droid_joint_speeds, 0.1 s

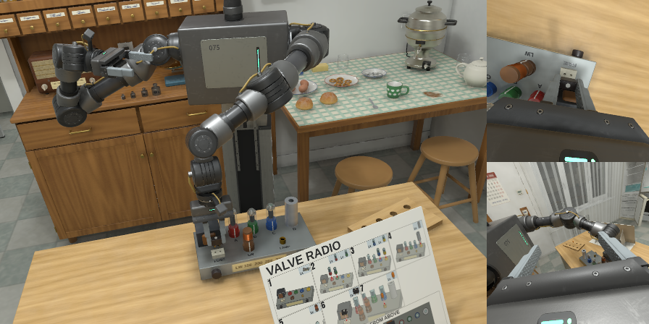R joints 22 59 35 141 -54 40 -71, 336 -255 523, 22 97 -7, 97 -22 -2, 110. L joints 89 -19 -121 47 -65 10 -5, 609 -50 103, 17 4 -98, 25 -97 0, 29. Torso joints 794. Base. Camera 1503 130 912, -85 -8 -53, -5 100 -7

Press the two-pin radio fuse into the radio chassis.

[0.01, 0.00, -0.02, 0.00, 0.00, -0.01, 0.00, 0.00, -0.09, -0.05, -0.11, -0.24, 0.07, 0.09, -0.13, 0.82, -0.001, 0.000, 0.000, 0.00]
